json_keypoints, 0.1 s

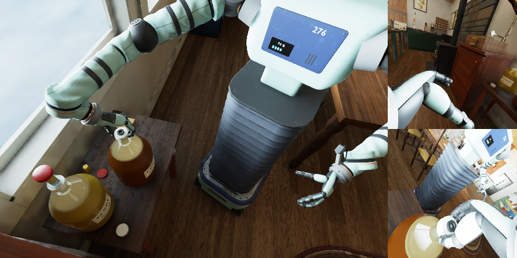R 505 -325 919, 0 0 -100, -68 73 0, 37, tips 13 13 104, 18 62 105, 4 62 105. L 271 235 847, 34 -78 -53, -91 -42 3, 81, tips 13 10 103, 18 -89 104, 3 -89 105. Base. Camera 680 62 1485, -49 -31 -82, -59 80 5
{"right": {"points": [505.2, -324.7, 1039.3, 524.1, -345.9, 919.3, 485.4, -304.2, 919.4], "thumb": [12.5, 12.5, 104.4], "index": [17.7, 62.0, 105.3], "middle": [3.5, 61.9, 105.0]}, "left": {"points": [230.2, 328.1, 910.4, 225.6, 213.7, 848.6, 316.9, 255.8, 845.6], "thumb": [12.7, 10.3, 103.3], "index": [17.8, -89.0, 104.3], "middle": [3.4, -89.5, 105.3]}, "base": [0.0, 0.0, 0.000]}

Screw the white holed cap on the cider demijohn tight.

{"right": {"points": [504.7, -324.9, 1039.9, 511.4, -344.6, 919.8, 498.4, -304.5, 919.9], "thumb": [14.5, 35.5, 99.4], "index": [17.7, 47.0, 102.3], "middle": [3.5, 53.9, 103.0]}, "left": {"points": [230.0, 328.1, 910.4, 225.3, 213.8, 848.6, 316.7, 255.9, 845.6]}, "base": [-0.1, 0.0, 0.000]}
